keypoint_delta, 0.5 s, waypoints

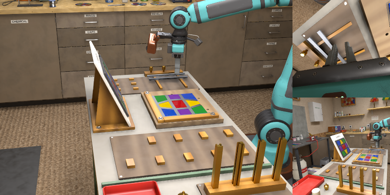R 140 520 1446, 0 100 0, -13 0 -99, 21. Camera 571, 1 41 91, 100 -1 0

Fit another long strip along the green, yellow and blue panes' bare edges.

R487520540488500501514500502
